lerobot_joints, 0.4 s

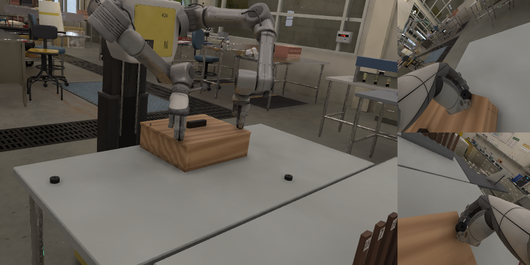R joints 80 44 -110 125 45 -93 155, 551 -161 125, 2 -1 -100, 70 -71 2, 22, tips 15 30 134, 26 68 135, 7 69 135, -11 45 65. L joints 95 29 -126 73 -58 83 1, 549 165 126, -2 2 -100, 71 -71 -3, 22, tips 15 -30 134, 25 -68 135, 7 -69 135, -11 -45 66. Torso joints 794. Base. Camera 1502 -965 529, -70 65 -30, 66 75 10
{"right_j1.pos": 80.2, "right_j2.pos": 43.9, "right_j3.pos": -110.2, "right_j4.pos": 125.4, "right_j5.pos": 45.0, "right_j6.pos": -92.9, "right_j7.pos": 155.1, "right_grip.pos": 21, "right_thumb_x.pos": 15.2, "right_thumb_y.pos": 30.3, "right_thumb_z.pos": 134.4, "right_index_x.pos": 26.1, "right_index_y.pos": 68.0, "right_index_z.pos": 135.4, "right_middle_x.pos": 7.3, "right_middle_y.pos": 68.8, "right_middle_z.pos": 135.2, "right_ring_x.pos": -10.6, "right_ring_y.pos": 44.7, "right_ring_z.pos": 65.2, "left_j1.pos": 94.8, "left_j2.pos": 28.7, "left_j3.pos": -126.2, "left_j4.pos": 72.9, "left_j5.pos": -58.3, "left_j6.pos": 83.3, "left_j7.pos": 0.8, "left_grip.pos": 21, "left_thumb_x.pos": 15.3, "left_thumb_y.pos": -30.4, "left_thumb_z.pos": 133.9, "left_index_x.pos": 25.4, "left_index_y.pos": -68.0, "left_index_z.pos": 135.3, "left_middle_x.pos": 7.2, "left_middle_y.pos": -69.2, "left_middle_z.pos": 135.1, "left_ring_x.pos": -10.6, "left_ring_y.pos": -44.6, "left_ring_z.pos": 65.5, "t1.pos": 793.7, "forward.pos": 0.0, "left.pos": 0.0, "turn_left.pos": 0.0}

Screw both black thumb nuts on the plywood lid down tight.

{"right_j1.pos": 80.2, "right_j2.pos": 43.0, "right_j3.pos": -109.5, "right_j4.pos": 124.9, "right_j5.pos": 47.0, "right_j6.pos": -94.7, "right_j7.pos": 156.6, "right_grip.pos": 7, "right_thumb_x.pos": 15.2, "right_thumb_y.pos": 32.3, "right_thumb_z.pos": 134.4, "right_index_x.pos": 25.6, "right_index_y.pos": 67.0, "right_index_z.pos": 135.4, "right_middle_x.pos": 7.3, "right_middle_y.pos": 67.3, "right_middle_z.pos": 135.2, "right_ring_x.pos": -10.6, "right_ring_y.pos": 44.8, "right_ring_z.pos": 65.1, "left_j1.pos": 95.3, "left_j2.pos": 28.1, "left_j3.pos": -126.4, "left_j4.pos": 73.5, "left_j5.pos": -59.5, "left_j6.pos": 83.2, "left_j7.pos": 0.0, "left_grip.pos": 18, "left_thumb_x.pos": 15.3, "left_thumb_y.pos": -31.9, "left_thumb_z.pos": 133.3, "left_index_x.pos": 25.6, "left_index_y.pos": -67.4, "left_index_z.pos": 135.3, "left_middle_x.pos": 7.2, "left_middle_y.pos": -68.0, "left_middle_z.pos": 135.2, "left_ring_x.pos": -10.6, "left_ring_y.pos": -44.6, "left_ring_z.pos": 65.5, "t1.pos": 793.8, "forward.pos": -0.1, "left.pos": 0.0, "turn_left.pos": 0.0}
